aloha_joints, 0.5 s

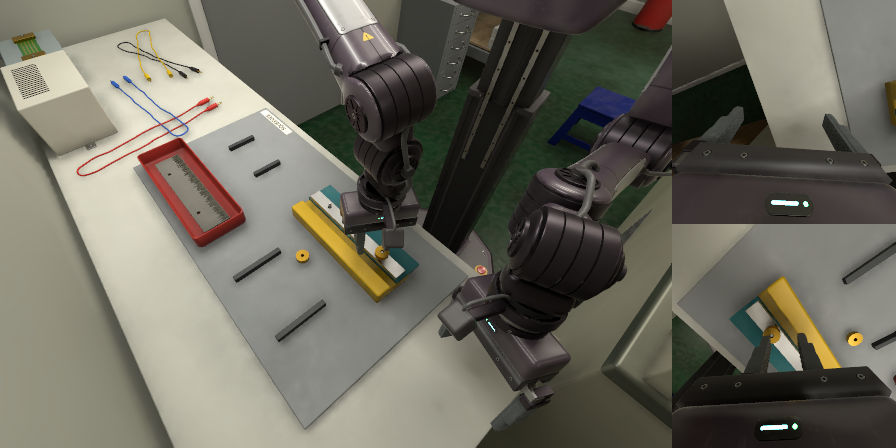R joints 80 7 -106 78 -71 -6 111, 459 13 75, 1 0 -100, 77 -64 0, 36. L joints 11 7 -10 97 24 -93 -47, 548 236 110, 26 8 -96, -53 -82 -21, 110. Torso joints 831. Base. Camera 734 173 554, -44 -40 -80, -66 75 -1
[0.195, 0.114, -0.182, 1.701, 0.419, -1.625, -0.825, 1.00, 1.399, 0.124, -1.854, 1.360, -1.233, -0.113, 1.934, 0.33, 0.831, 0.000, 0.000, 0.000]

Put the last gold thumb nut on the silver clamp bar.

[0.194, 0.113, -0.181, 1.700, 0.419, -1.623, -0.826, 1.00, 1.541, 0.204, -2.044, 1.357, -1.088, 0.063, 0.846, 0.33, 0.832, 0.000, 0.000, 0.000]
